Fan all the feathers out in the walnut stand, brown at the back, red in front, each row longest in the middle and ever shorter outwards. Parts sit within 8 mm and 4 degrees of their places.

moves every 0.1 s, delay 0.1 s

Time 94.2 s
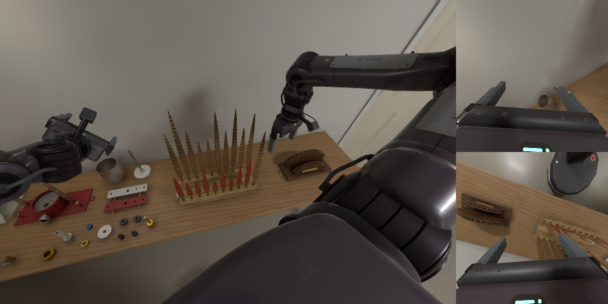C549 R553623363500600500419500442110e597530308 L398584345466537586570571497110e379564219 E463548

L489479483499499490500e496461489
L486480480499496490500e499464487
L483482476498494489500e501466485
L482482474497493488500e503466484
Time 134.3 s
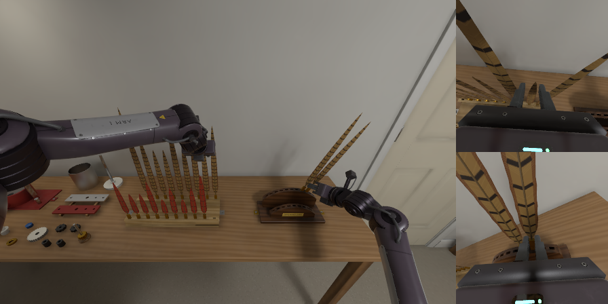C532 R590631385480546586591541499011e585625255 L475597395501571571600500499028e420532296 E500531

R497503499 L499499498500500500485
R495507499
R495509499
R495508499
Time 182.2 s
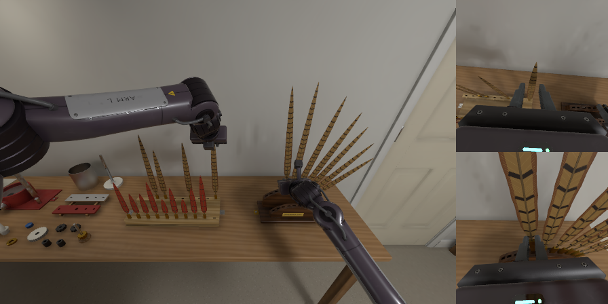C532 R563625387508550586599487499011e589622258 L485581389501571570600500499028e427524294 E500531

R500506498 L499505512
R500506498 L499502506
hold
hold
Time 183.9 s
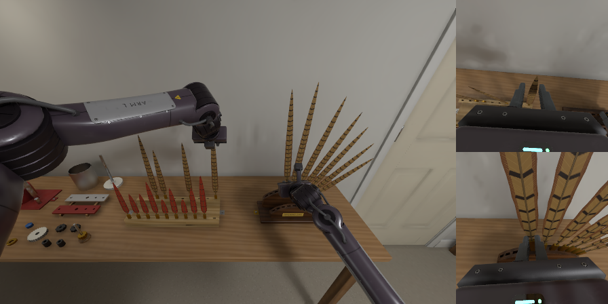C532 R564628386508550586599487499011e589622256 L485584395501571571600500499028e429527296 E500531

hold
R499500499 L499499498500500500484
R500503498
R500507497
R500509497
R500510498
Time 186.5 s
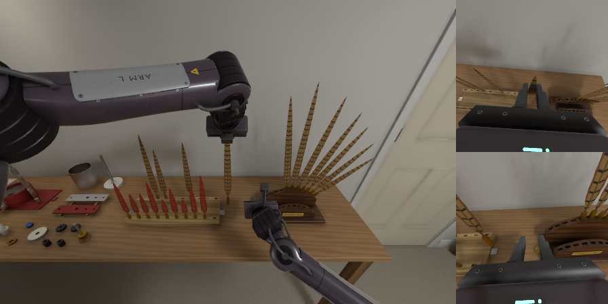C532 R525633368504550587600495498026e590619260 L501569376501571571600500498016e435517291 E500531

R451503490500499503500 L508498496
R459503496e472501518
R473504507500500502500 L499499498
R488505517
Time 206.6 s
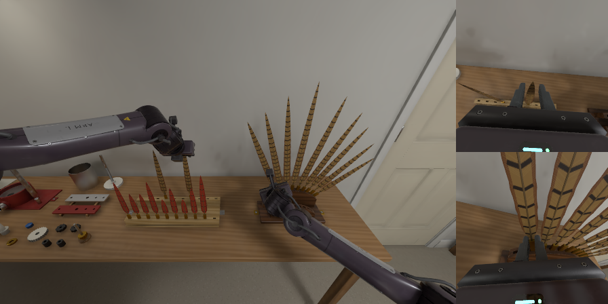C532 R550632386522547586591460499011e598606270 L457597395501571571600500499028e407533291 E500531

hold
R501502498 L500499498500500500485
R503506497
R504509497
R504509497
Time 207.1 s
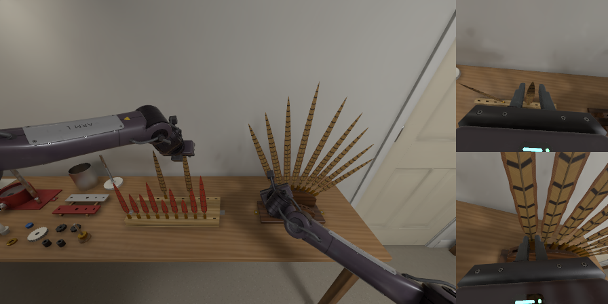C532 R551633386522546586592460499011e598606270 L457597395501571571600500499028e407533291 E500531

R502507497
R501504498499501500510
R500502498499500500504
hold
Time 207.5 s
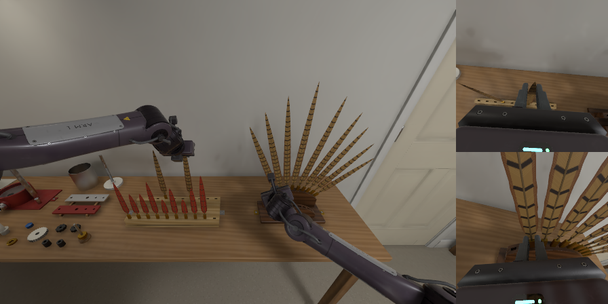C532 R552636386522546586591460498011e599606269 L457597395501571571600500499016e407533291 E500531

hold
R500499497500501500500 L500498499
R500497491 L500492499
R498495484 L500484499
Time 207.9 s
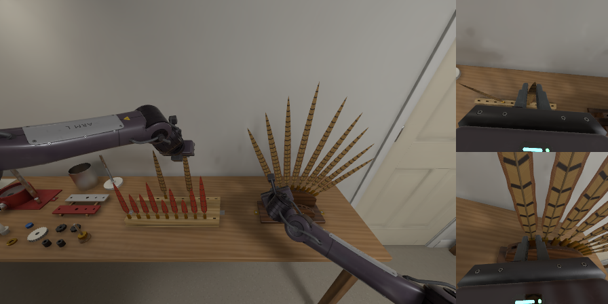C532 R552636384522546586591460498015e600606269 L457596395501571571600500499016e407533290 E500531

R493495477500500501500 L500476497
R488494473500500502511 L500472495
R479496478500500505500e497505498 L500475486
R472498485500500507500e489509503 L501483476e493490490
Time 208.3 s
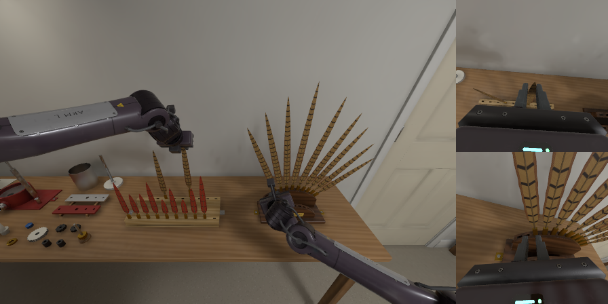C532 R548634375521547586592462499015e602605267 L456586394501571571600500499016e406530289 E500531

R466501488500500508500e485509507 L507490472e495491491
R463500489501500509500 L516495473
R464500489501500510500 L532498480
R465501489500500510500 L544498487
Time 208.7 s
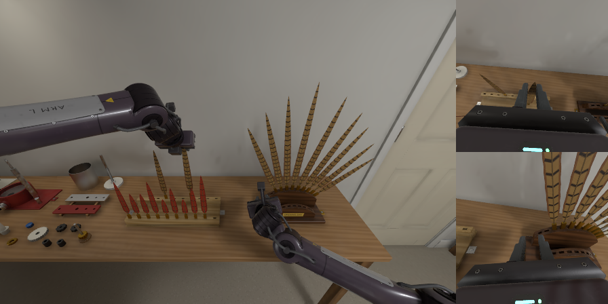C532 R534634371514549586597474498026e598608270 L462582383501571571600500499016e404526286 E500531

R465502489500500510500 L551499491e536493516
R465501489501500509500 L551498492e540492514
R465500489501499509500 L550497491e541495513
R466500489500499509500 L549497491e541497511
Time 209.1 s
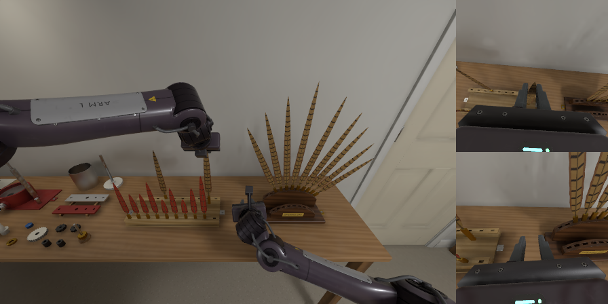C532 R518635367507550587599489498026e591609274 L483582379501571571600500499016e418523291 E500531

R471500493500500507500 L548498491e542499510
R478501500500500505500 L545498492e539500507
R487503510500500504500 L533498494
R493505517 L520499496
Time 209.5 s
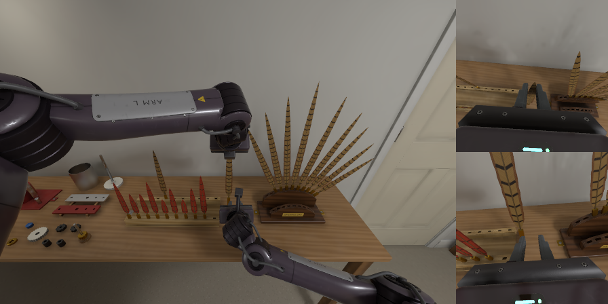C532 R506636366502550587600499499026e583612277 L503582376501571571600500499016e435522294 E500531

R497504518 L509499497
R498503515
R499501508
hold
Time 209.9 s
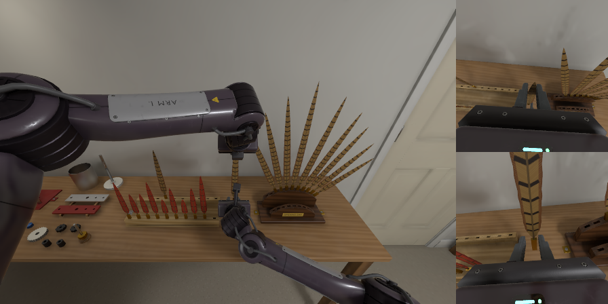C532 R505638373501550586600500498026e579614276 L507581375501571571600500499016e440522295 E500531

hold
hold
hold
L498499499
hold
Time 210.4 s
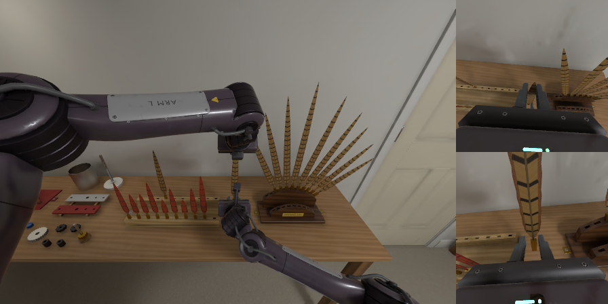C532 R505638374501550587600500499026e578614276 L507581375501571571600500499016e440522295 E500531

L498499498
hold
hold
hold
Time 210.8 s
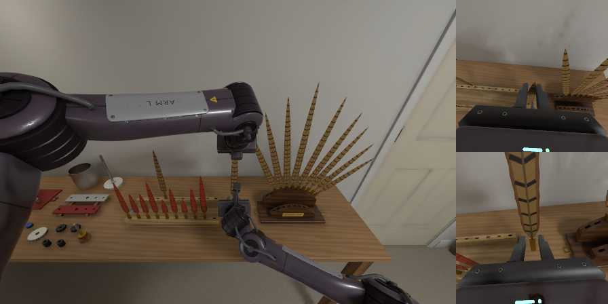C532 R505638374501550586600500499026e578614276 L506581375501571571600500499016e440522295 E500531

R499499499500500500481
hold
hold
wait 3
R500499499
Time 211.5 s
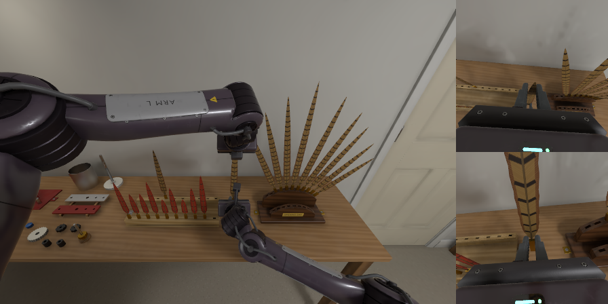C532 R505638374501550586600500499011e578615276 L506581375501571571600500499016e440522295 E500531

hold
L500500499500500500512
R500499499500500500504
hold
L499499498
hold
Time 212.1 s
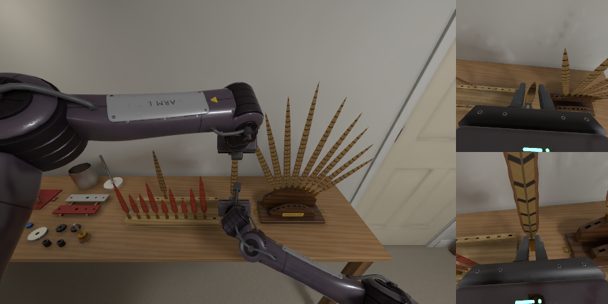C532 R506638374501550586600500499011e578615276 L506582375501571571600500499028e440522295 E500531

hold
R499498502501500499500 L499499495
R500497507501500496500 L499498487
R504496509500500494500 L497497480
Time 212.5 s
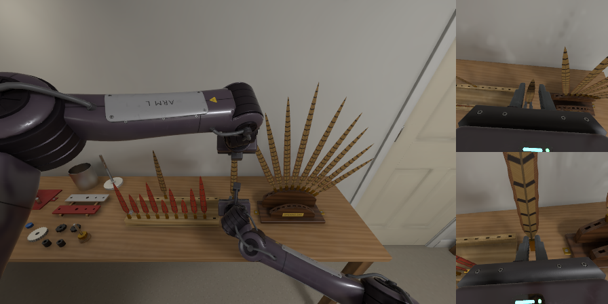C532 R506637375503550587600497499011e578614277 L506581373501571571600500498028e439521294 E500531

R509494508500500492500 L493498476
R517493506500500490500 L484500482
R523492503500500489500 L470504495e472501496
R527493500499500488500 L458507505e465504495
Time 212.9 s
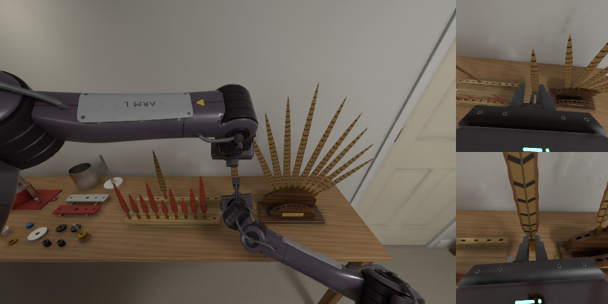C532 R511635378508549587599486499011e579611280 L501581366501571571600500498028e434520293 E500531

R529492500499500488500 L451509510e460508494
R529492500500501488500 L449509511e459511492
R529492500500501488500 L449509511e460512490
R530491500500500488500 L449509511e462513488
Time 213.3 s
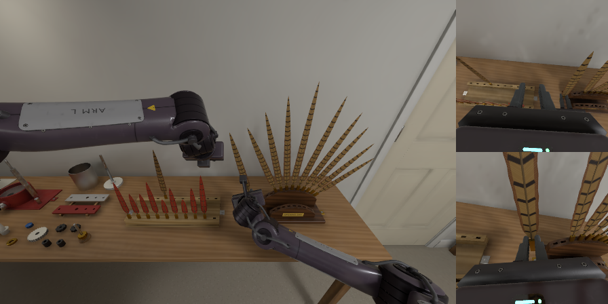C532 R524632379518548586595468498011e587606280 L480585371501571571600500498028e417523290 E500531

R530491500500500488500 L449509511e465514487
R527493500500500489500 L449508511e467515486
R522493502500500490500 L449508511e470515485
R516495506500501493500 L449509511e474514485
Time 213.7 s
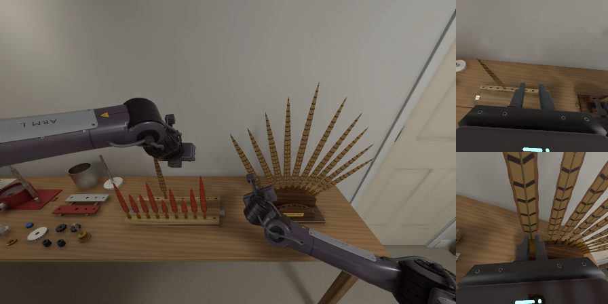C532 R536629379525544586588452499011e594601279 L458589377501571571600500498028e400529284 E500531

R511498512500501496500 L449509511e476514485
R507502515500500498500 L450508511e479514486
R505505513 L452508510e483513487
R505506508e497502501 L460507508e488511490
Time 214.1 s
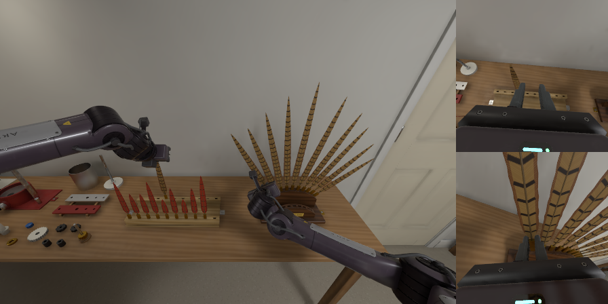C532 R541629384529543585585447499011e595600280 L436594383501571570600500498028e389535277 E500531

R506506503e500499501 L473504505e493507495
R506505500 L485502502
R503503499
hold
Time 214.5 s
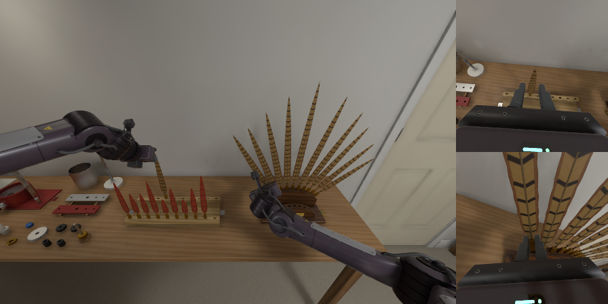C532 R543632386529543586585447499011e595600280 L425596385501571571600500498028e385538273 E500531

hold
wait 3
R501500498 L502498499
hold
hold
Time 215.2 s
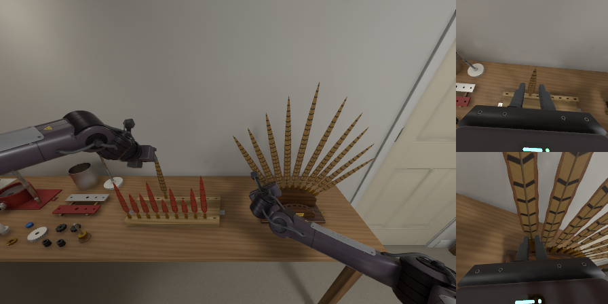C532 R543632386528543586585447499011e595600280 L426596385501571571600500499028e385538273 E500531

L501499498
hold
R501499499 L501499500
L501503505
R502500499 L501508510
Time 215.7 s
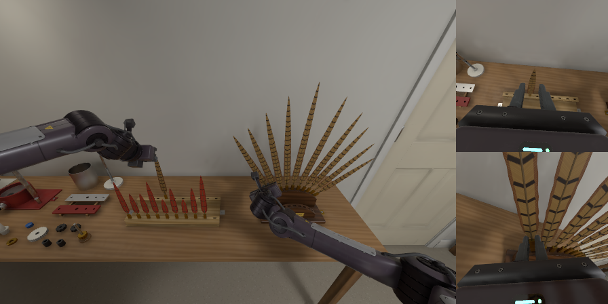C532 R543632386528543586585447499011e595600280 L426596386501571571600500499028e385538274 E500531

R503502499 L501511515
R503503499 L501512517
R504505499 L501511516
R504505499 L500509513
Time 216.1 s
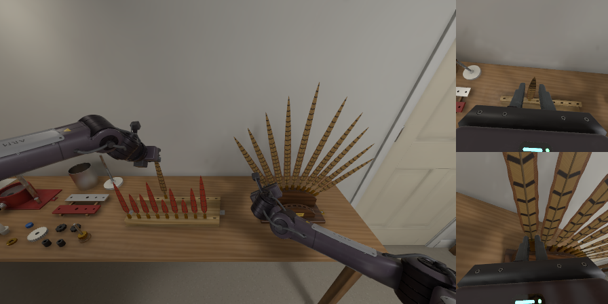C532 R544633386528543586585447499011e595600279 L426601393501571570600500499028e388539278 E500531

R503503499 L500504506
L501500501
hold
R501499499
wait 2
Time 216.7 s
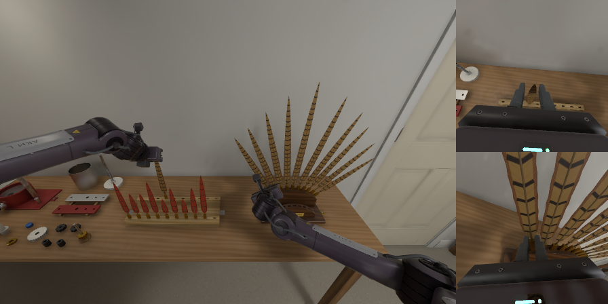C532 R545635386528543586585447499011e596600279 L426603396501571571600500498028e390540281 E500531

R503503499 L501499498500500500484
R505506499
R506508499
R506508499 L500499499
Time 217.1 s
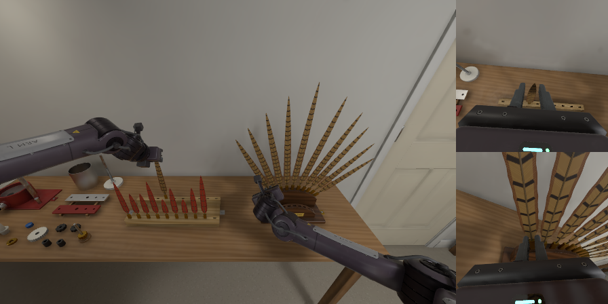C532 R546637386528543586585447499011e596600279 L426603396501571571600500498028e390540281 E500531

R504506499
R502503499500500500510
R501501499500500500504
hold
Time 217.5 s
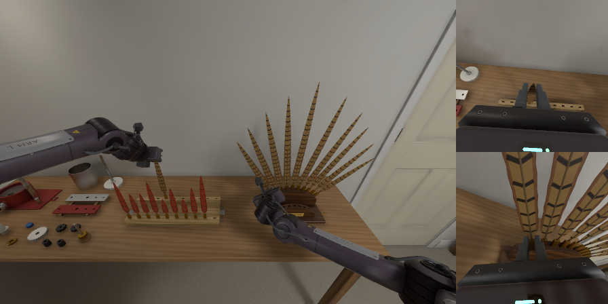C532 R547639386528543586585447498011e596600278 L426603396501571571600500498016e390541281 E500531

hold
R502500498 L501498499
R500497491 L501491499
R497496483 L501482498e504492501
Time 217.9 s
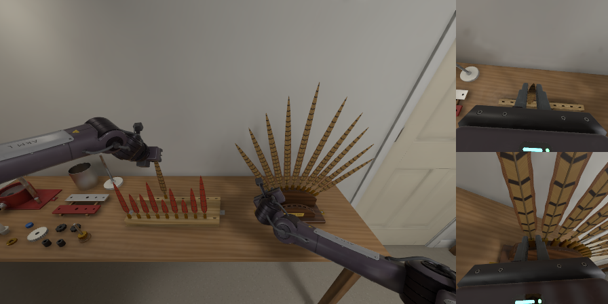C532 R547639386529543586585447498015e596600278 L426603396501571570600500499016e390540281 E500531

R493494476500500502500 L501474497e504489499
R490494473500500504511 L501471493e502489497
R486496479500500505500 L501475482e495492490
R482497488501500506500 L503484472e489496485
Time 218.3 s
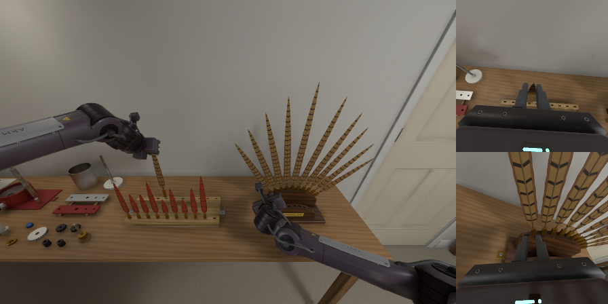C532 R543637376526544586587450499015e600599276 L426592394501571571600500498016e390537279 E500531

R479498491501500508500 L512492472e493497490
R477498491500500509500 L525496477e501496499
R477499491500500510500 L540498485e513493511
R478499492500500510500 L551498492e523490520
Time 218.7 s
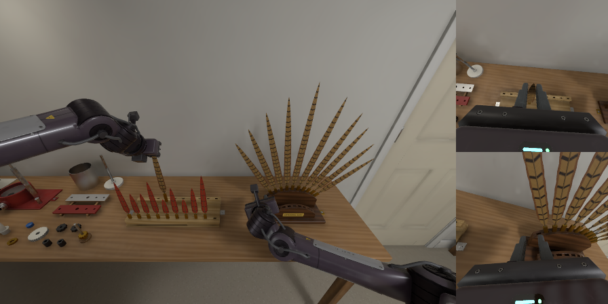C532 R533636372520547586593463498026e597602277 L436589383501571571600500499016e389534276 E500531

R478499492500500509500 L555498494e528489523
R478499491500500509500 L555498493e531489524
R477498490501500510500 L554498493e534490523
R477497490501500510500 L554498493e537491522
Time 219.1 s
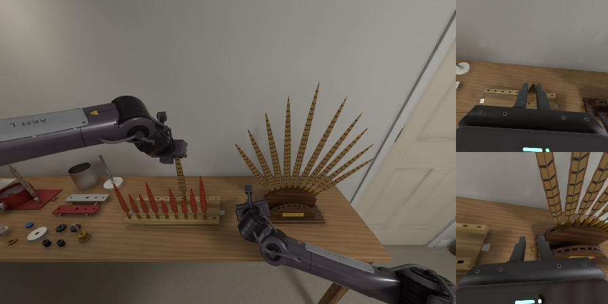C532 R524636369514549586597475498026e593604277 L457589380501571570600500499016e397530282 E500531

R476498491500499509500 L554498494e539493521
R477498492500499509500 L554498494e541494520
R478499491501500509500 L554498494e543496518
R480498492501500508500 L553498493e545497515
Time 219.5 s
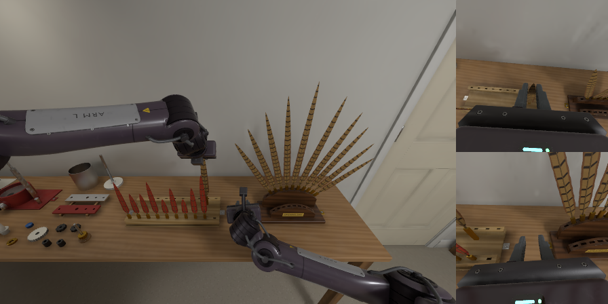C532 R514636366507550586599489499026e589607277 L480588378501571570600500499016e414526291 E500531

R483498496500500507500 L552498493e545499512
R487500500500500505500 L548498494e543501509
R491502509500500503500 L536498495e534502506
R493504517500500502500 L523499496e522502504
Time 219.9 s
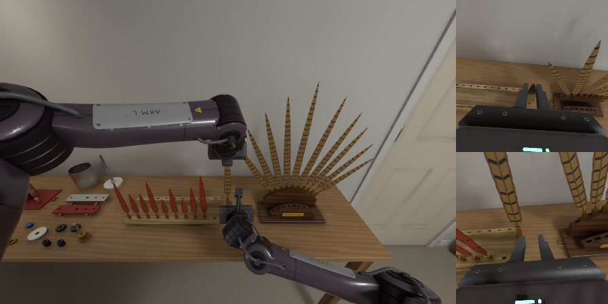C532 R507635366502550587600498499026e585609278 L502587375501571570600500499016e433524296 E500531

R496504519 L510499498
R498504516
R499501509
hold
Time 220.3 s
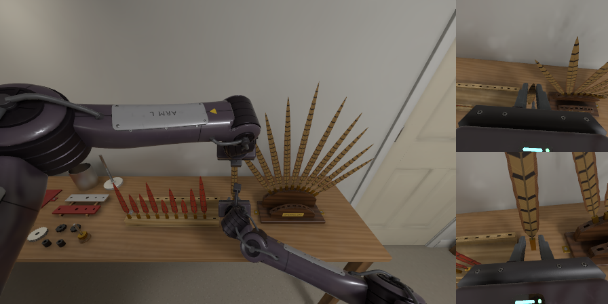C532 R506638374502550586600500498026e580613277 L506588375501571570600500499016e439525296 E500531

hold
hold
hold
R500500499
L498500499
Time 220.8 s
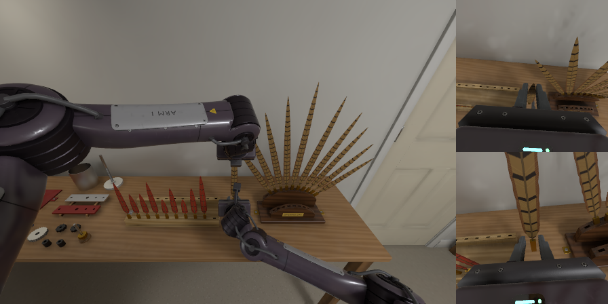C532 R506638374501550587600500499026e580613278 L506588375501571571600500499016e439525296 E500531

L497500499
hold
hold
hold
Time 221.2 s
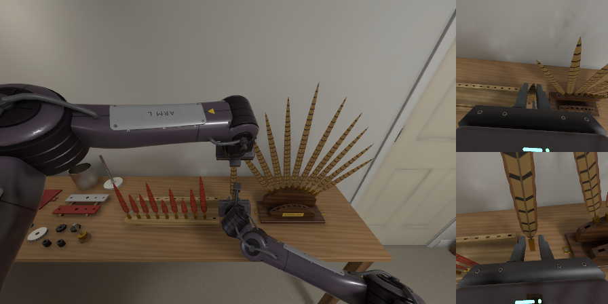C532 R506638374501550587600500498026e580613278 L505588375501571571600500499016e438525296 E500531

R500499499500500500481
hold
hold
hold
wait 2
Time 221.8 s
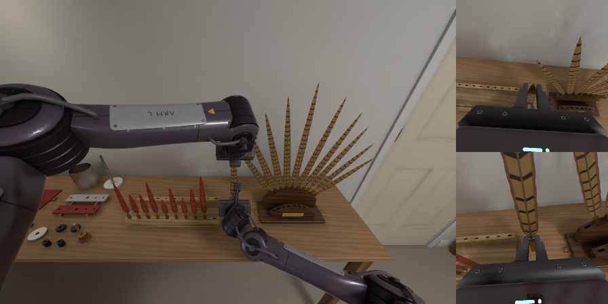C532 R506638374501550586600500498011e580613277 L505588375501571571600500499016e438525296 E500531

L500499499500500500512
hold
R499499498500500500504
hold
R499499499
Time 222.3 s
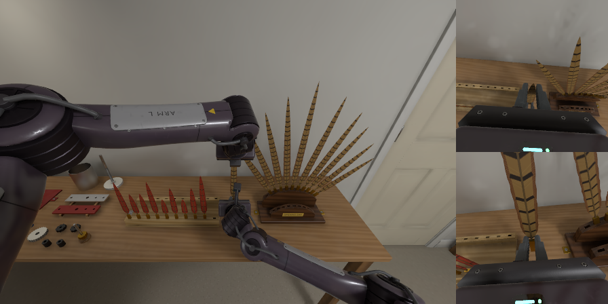C532 R506638374501550586600500498011e580613277 L505588375501571570600500499016e438525296 E500531

hold
R500498501501500499500 L499499495
R500497504501500497500 L499499487
R502496508500500494500 L497499478
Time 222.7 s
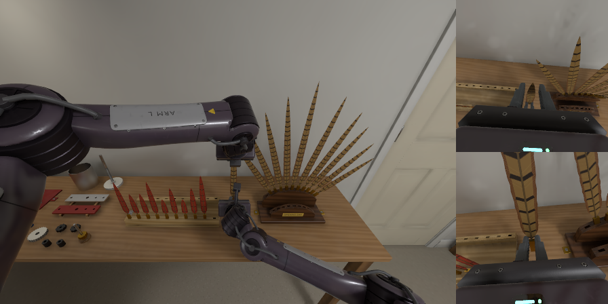C532 R506638374502550587600499499011e579612278 L505588374501571570600500499028e438525296 E500531

R504496510500500490500 L492499470
R508496508500500489500 L481499468e475506499
R511496503500500490500 L467499473e461512499
R514497501500500490500 L455499479e453511494
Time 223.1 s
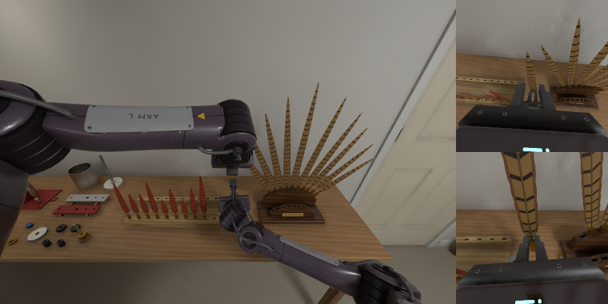C532 R508636378508549587599486499011e578609282 L501587363501571571600500498028e431524295 E500531

R516497500500500490500 L450498481e451503484
R516497500500500490500 L449498480e454493474
R517497499500500490500 L450498479e455490468
R517496499500501490500 L451498479e455500468
